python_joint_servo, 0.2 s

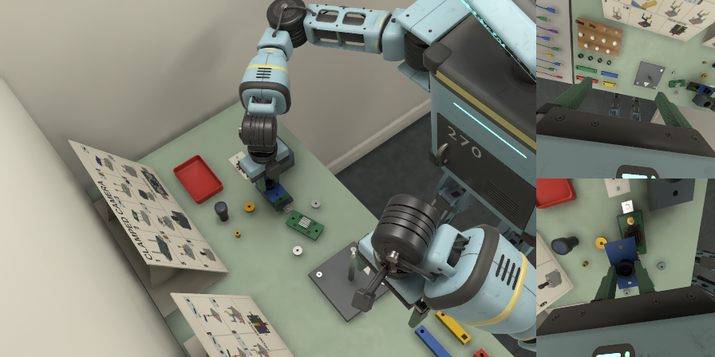R joints 94 65 -90 110 82 -82 -44, 426 -344 124, 0 0 -100, -100 0 0, 31. L joints 115 22 -70 84 98 -115 65, 485 116 405, 0 0 -100, 0 -100 0, 110. Torso joints 488. Base. Camera 761 294 1208, -26 -50 -83, -81 58 -9
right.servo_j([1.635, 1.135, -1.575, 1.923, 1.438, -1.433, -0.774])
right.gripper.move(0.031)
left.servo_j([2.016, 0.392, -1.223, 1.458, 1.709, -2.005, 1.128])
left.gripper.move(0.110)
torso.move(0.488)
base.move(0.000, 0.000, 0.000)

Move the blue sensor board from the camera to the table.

right.servo_j([1.635, 0.996, -1.606, 1.810, 1.426, -1.407, -0.743])
right.gripper.move(0.019)
left.servo_j([2.014, 0.392, -1.223, 1.458, 1.709, -2.004, 1.128])
